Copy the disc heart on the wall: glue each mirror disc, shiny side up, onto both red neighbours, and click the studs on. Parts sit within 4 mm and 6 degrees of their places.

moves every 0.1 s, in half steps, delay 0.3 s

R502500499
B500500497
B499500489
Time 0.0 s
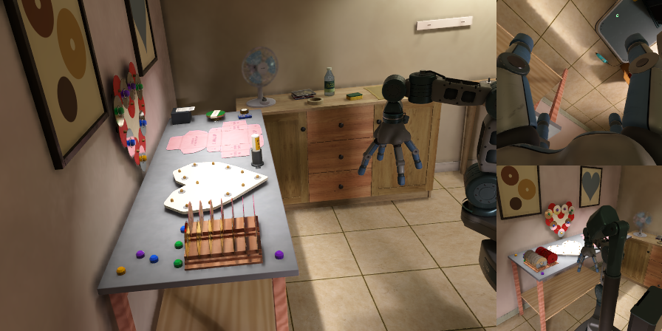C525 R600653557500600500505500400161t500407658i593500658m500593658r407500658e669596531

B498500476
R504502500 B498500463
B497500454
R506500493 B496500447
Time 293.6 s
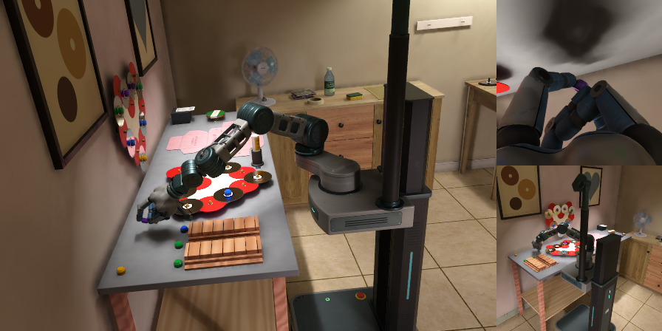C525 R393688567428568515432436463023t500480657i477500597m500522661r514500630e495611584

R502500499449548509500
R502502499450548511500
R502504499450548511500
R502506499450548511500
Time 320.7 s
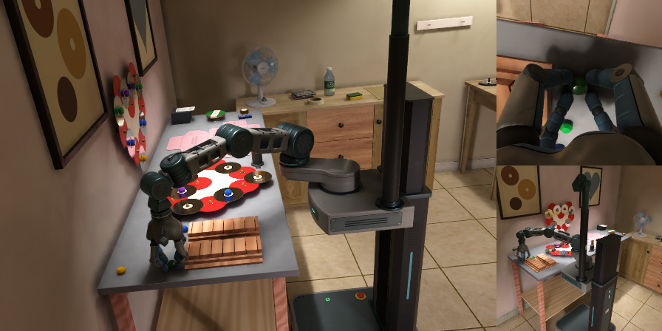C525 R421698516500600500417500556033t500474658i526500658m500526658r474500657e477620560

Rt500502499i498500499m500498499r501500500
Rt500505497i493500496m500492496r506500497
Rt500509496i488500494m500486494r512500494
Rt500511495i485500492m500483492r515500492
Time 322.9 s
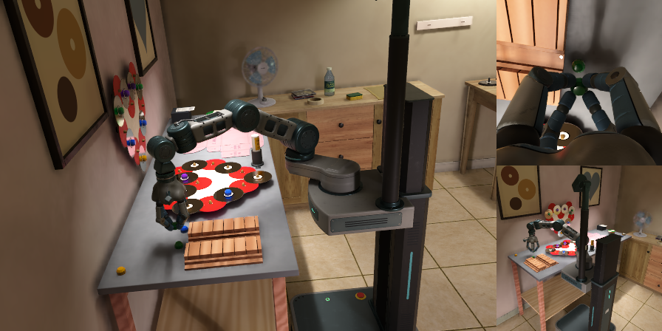C525 R422680547500600500417500556022t500480657i520500657m500521657r479500657e484606583

R505504617
R503510609e519496558
R503518596e512508549
R503526567
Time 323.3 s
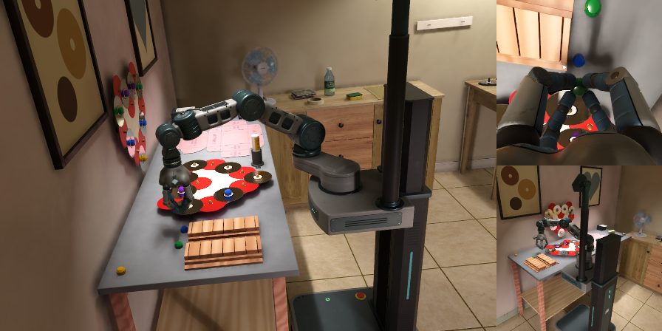C525 R423680573500600500417500556022t500480657i520500657m500521657r479500657e490602599

R501524539
R501516515
hold
hold
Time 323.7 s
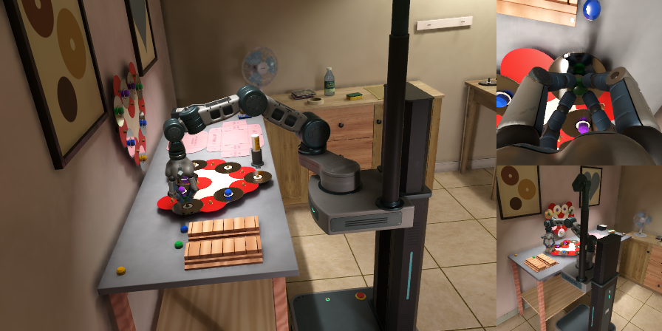C525 R424683593500600500417500556022t500480657i520500657m500521657r479500657e492602609

R500500500
R500502500t500511495i483500492m500481491r517500492
R502510499t500517491i475500486m500473484r525500486
R502518499t500518491i474500485m500472484r526500485
R502522499
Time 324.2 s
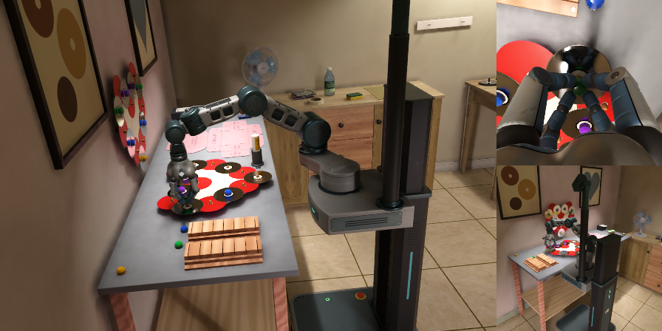C525 R424686595500600500417500556022t500480657i520500657m500521657r479500657e492603610

R500520500t500517491m500472483
R500520500
R500520500
R500528500
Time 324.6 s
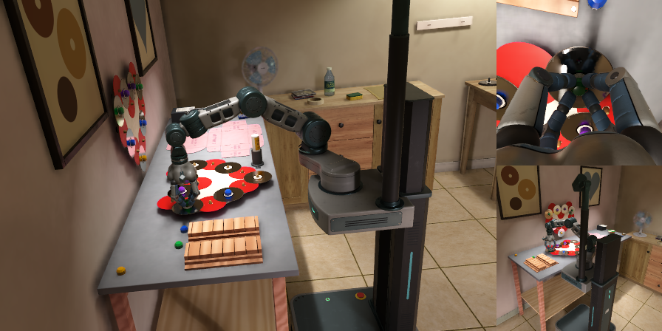C525 R424689595500600500417500556020t500481657i519500657m500520657r479500657e492604610

R500534500i474500484m500473484
hold
hold
R501520502
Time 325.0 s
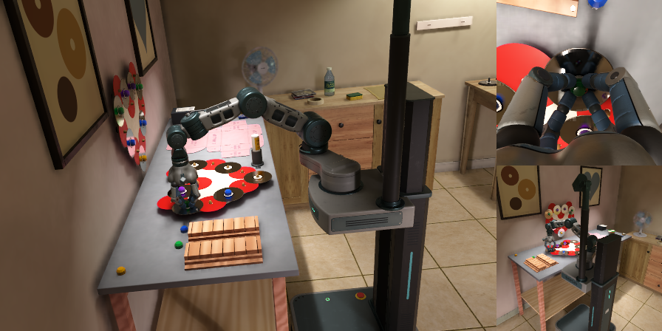C525 R424690595499600500417499556020t500481656i519500657m500520657r480500656e492604610

R501510502
R501502502
R500494500
R500492500
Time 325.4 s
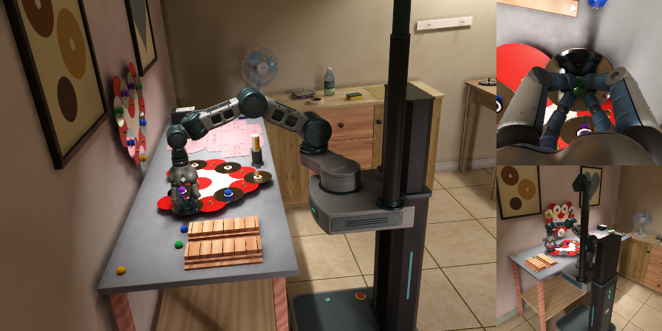C525 R424690595499600500417499556020t500481656i519500656m500520657r480500656e492604610

hold
hold
Rt500509496i486500493m500486493r513500494
Rt500499500i500500499m500500499r500500499
Rt500498500i502500500m500502500r498500500
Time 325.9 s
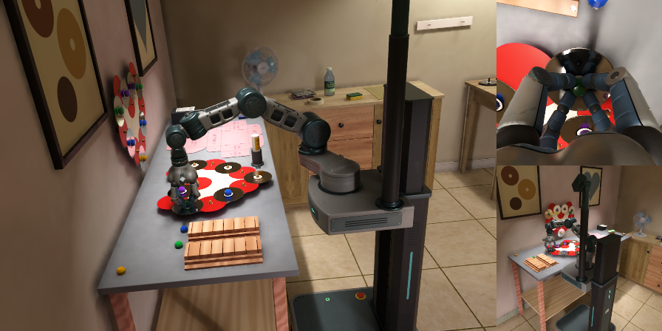C525 R424690595500600500417500556020t500481656i519500656m500520657r480500656e492604610

Rt500496500i504500500m500504500r496500500
Rt500494500i506500500m500506500r494500500
Rt500494500i506500500
Rm500504500
hold
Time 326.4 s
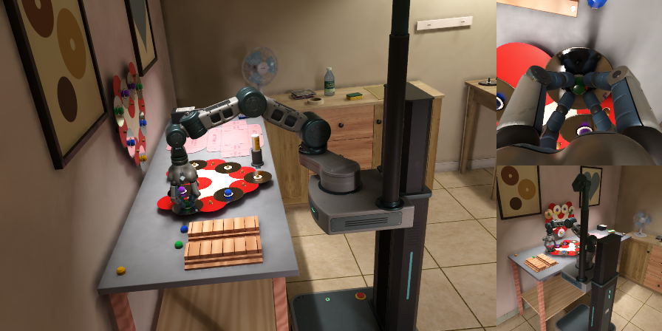C525 R424689595500600500417500556028t500477657i522500657m500523657r476500657e492604610

R502492499i502500501r500500501
R502476499t500500501r500500501
R499464480500496500500
R497462453500488500500
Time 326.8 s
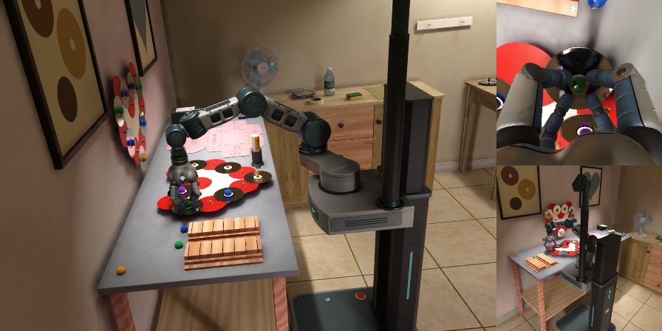C525 R424689595500600500417500556037t500472657i527500657m500528657r472500657e492604610

R498468421500482500500e493498461
R497478400500478500500e488508451
R496490389500476500500
R496498385500476500500
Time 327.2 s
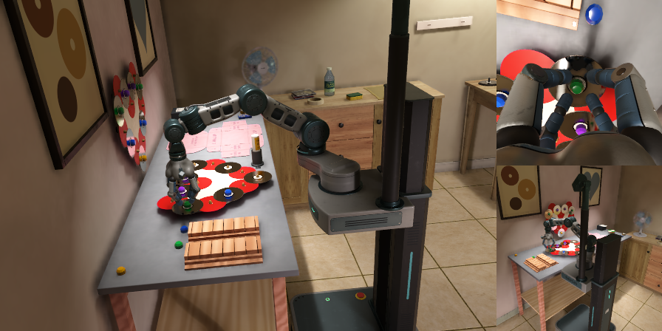C525 R424682588500600500414500551038t500472658i529500658m500528657r472500658e492601608

R496504385500476500500
R497510386500474500500
R497524400500474500500e477528438
R497544419500476500500e483536450
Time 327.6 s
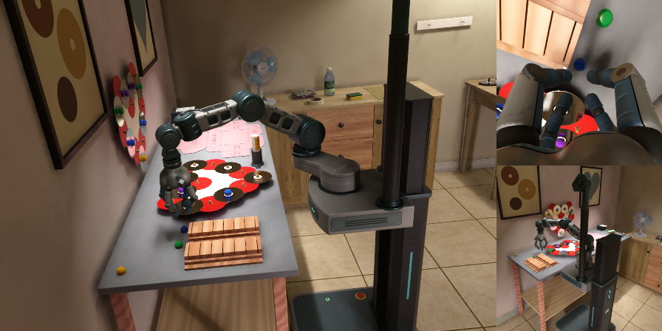C525 R423680564500600500407500536038t500472658i529500658m500528657r472500658e489603596

R498550445498482501500
R498542468498488501500
R500526487500494500500
R500512496
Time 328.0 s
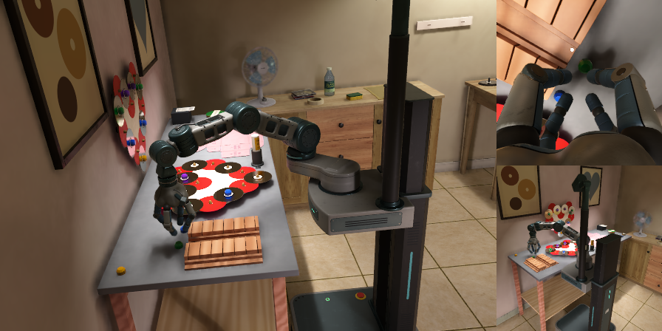C525 R423687545501600500402500518038t500472658i529500658m500528657r472500658e484609582

hold
hold
hold
R500512500
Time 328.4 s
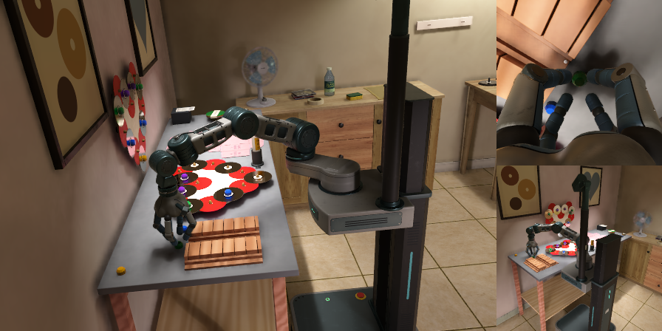C525 R423691541500600500401500514038t500472658i529500658m500528657r472500658e482612579

R500524500
R500530500
R500526500
R500516500
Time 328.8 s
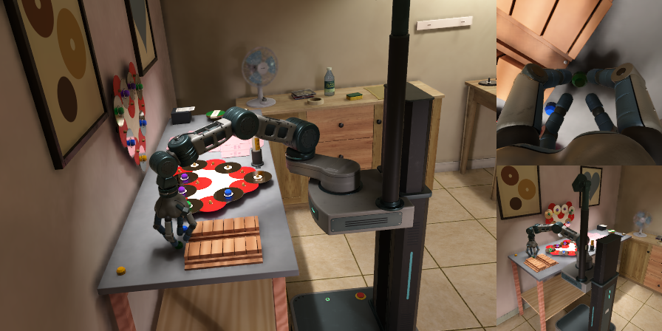C525 R423692542500600500401500514038t500472658i529500658m500528657r472500658e482612579

Rt500499500
Rt500497500
hold
Rt500503501i494500500m500496500r505500500
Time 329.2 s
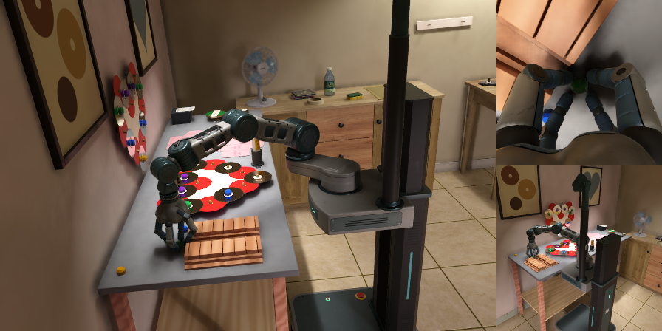C525 R423697542501600500401500514035t500474657i529500658m500528657r472500658e481614579

Rt500502501
Rt500503501i494500500m500496500r505500500
Rt500504501i494500500m500496501r506500500
Rt500504500i494500500m500496500r505500500
Rt500505500i494500500m500495500r506500500
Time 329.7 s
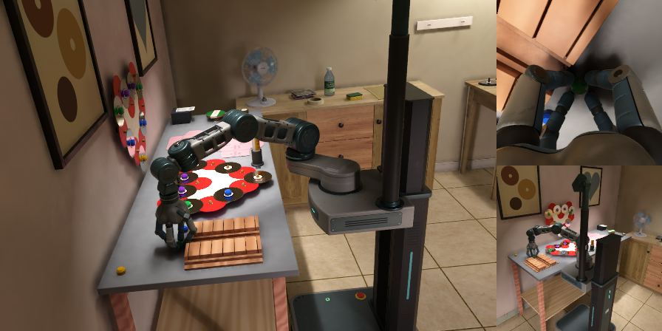C525 R423698542501600500401501514031t500476657i525500658m500526657r475500658e481614578

Rt500501499i499500499m500494499r500500499
Rt500503498i495500497m500496498r505500497
Rt500507496i488500494m500491495r511500494
Rt500510495i483500492m500486493r517500492
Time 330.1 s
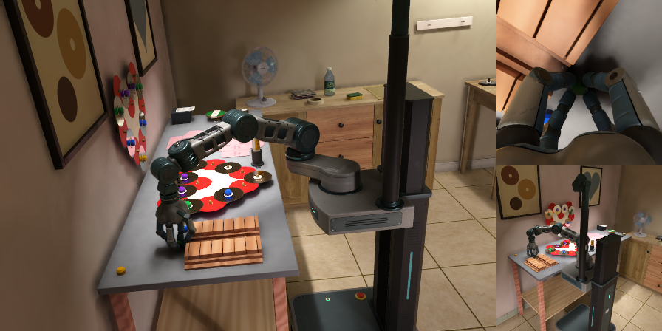C525 R423698541500600500401500514023t500479658i520500659m500522658r479500659e481614579

Rt500510495i482500491m500485492r517500492
Rt500510496i483500492m500486493
hold
hold
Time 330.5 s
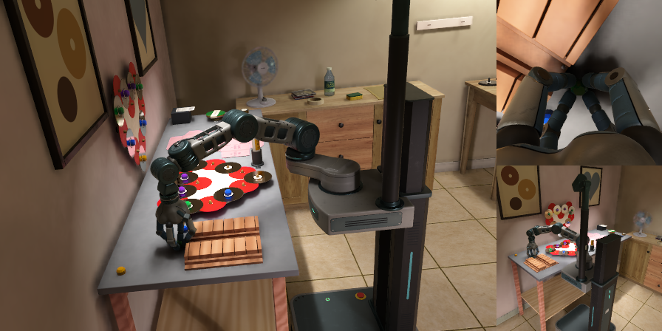C525 R423698542500600500401500514021t500480657i519500658m500520657r480500657e481614579

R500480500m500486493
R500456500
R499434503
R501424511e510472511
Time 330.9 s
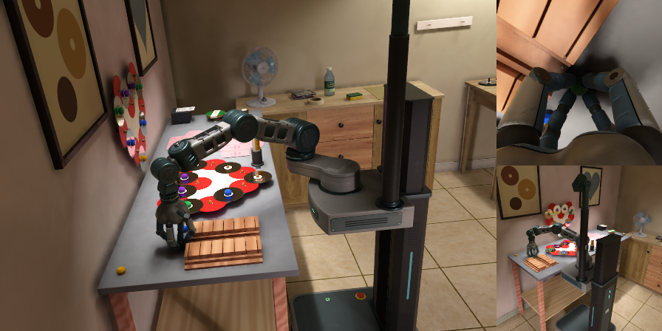C525 R423697542501600500401501514021t500481657i519500658m500520657r480500657e481614579

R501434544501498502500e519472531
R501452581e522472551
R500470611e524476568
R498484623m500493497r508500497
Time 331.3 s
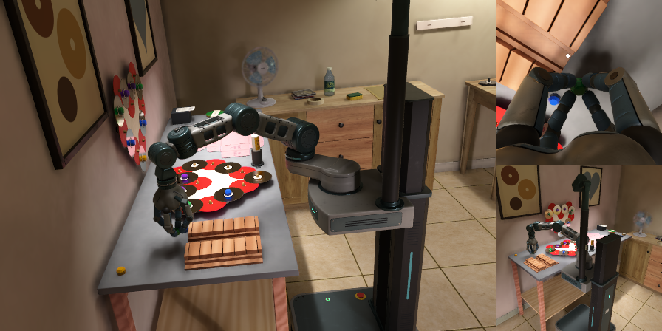C525 R423683543500600500401500514021t500481657i519500658m500520657r480500657e483609580

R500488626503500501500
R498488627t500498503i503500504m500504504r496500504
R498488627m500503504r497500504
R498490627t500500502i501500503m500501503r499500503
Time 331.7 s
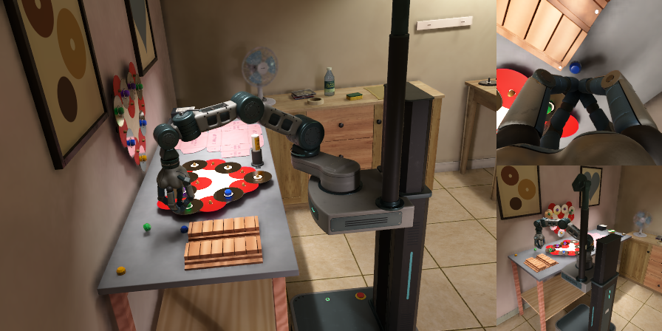C525 R422678564499600500401499513006t500488654i510500654m500512653r490500653e488603593

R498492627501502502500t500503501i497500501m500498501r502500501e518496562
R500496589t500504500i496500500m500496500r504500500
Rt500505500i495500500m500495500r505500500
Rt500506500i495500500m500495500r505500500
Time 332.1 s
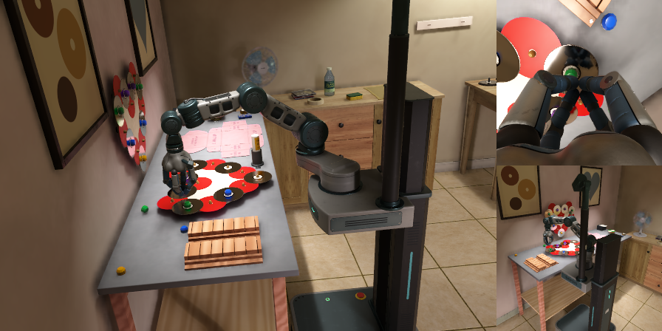C525 R422675594498600501401498513010t500486657i512500657m500515657r488500657e493599607

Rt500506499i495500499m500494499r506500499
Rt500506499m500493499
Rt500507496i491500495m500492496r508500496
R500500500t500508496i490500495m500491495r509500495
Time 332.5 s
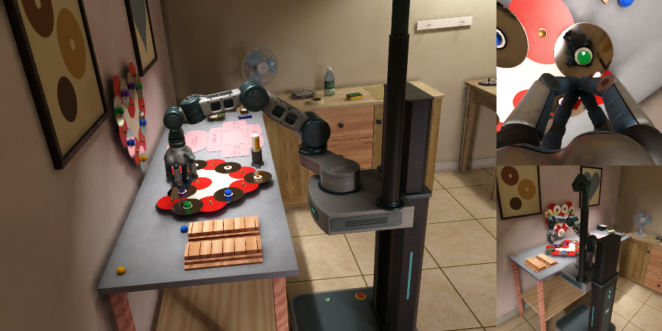C525 R422675602498600501401497514005t500488659i510500659m500513659r489500659e494599613

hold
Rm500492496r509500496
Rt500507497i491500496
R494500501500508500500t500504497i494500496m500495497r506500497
